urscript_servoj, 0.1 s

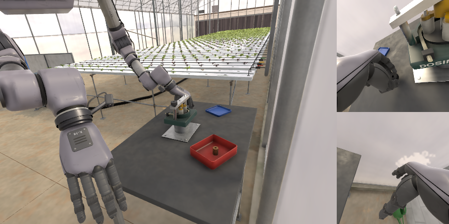R joints 29 -15 54 160 48 -168, 623 -6 134, 0 0 -100, 100 0 0, 96, tips 15 -12 123, 26 105 124, 5 106 125, -16 106 122, -40 102 103. L joints -28 20 88 -23 -43 79, 263 472 33, 0 0 -100, -61 -79 0, 18, tips 16 -32 123, 22 -64 125, 5 -66 124, -11 -40 63, -27 -37 57. Torso joints 700. Camera 928 -34 412, -77 48 -41, 56 83 -8
servoj([0.5093, -0.2593, 0.9447, 2.7917, 0.8348, -2.9376]) # right
rq_move(0) # right
set_thumb([0.015, -0.012, 0.123]) # right
set_index([0.026, 0.105, 0.124]) # right
set_middle([0.005, 0.106, 0.125]) # right
set_ring([-0.016, 0.106, 0.122]) # right
set_little([-0.040, 0.102, 0.103]) # right
servoj([-0.4899, 0.3417, 1.5279, -0.4052, -0.7552, 1.3836]) # left
rq_move(208) # left
set_thumb([0.016, -0.032, 0.123]) # left
set_index([0.022, -0.064, 0.125]) # left
set_middle([0.005, -0.066, 0.124]) # left
set_ring([-0.011, -0.040, 0.063]) # left
set_little([-0.027, -0.037, 0.057]) # left
set_torso([0.700])

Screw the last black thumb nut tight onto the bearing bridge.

servoj([-0.5037, 0.3487, 1.6511, -0.3803, -0.9311, 1.4419]) # left
rq_move(247) # left
set_thumb([0.017, -0.049, 0.117]) # left
set_index([0.021, -0.054, 0.122]) # left
set_middle([0.005, -0.056, 0.121]) # left
set_ring([-0.011, -0.040, 0.060]) # left
set_little([-0.027, -0.037, 0.055]) # left
